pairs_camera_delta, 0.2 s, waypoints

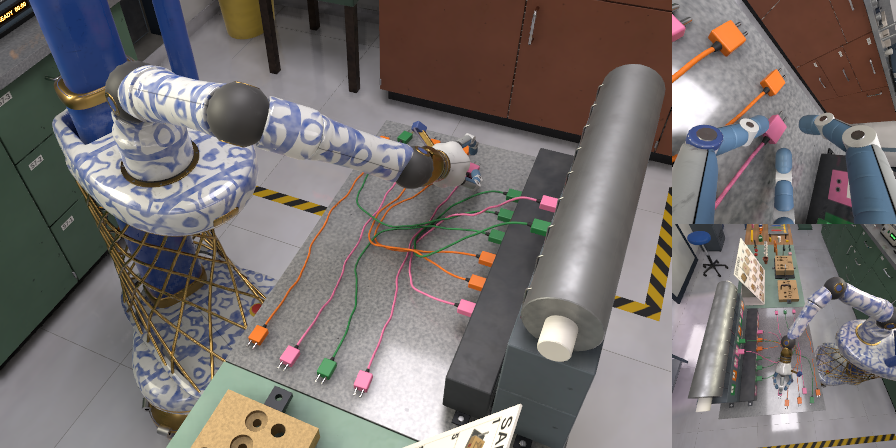R 269 -125 1352, 55 -11 83, 83 -7 -56, 35, tips 0 -26 146, 22 13 146, -22 13 147. Base. Camera 1754, -6 -68 -73

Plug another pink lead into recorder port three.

position x=+12 y=+6 z=+19 rotation rx=+0.0 ry=-0.9 rz=-1.4 thumb thumb_x=+0 thumb_y=+0 thumb_z=+0 index index_x=+0 index_y=+0 index_z=+0 middle middle_x=+0 middle_y=+0 middle_z=+0 | base forward=+0 left=+0 turn_left=+0.0
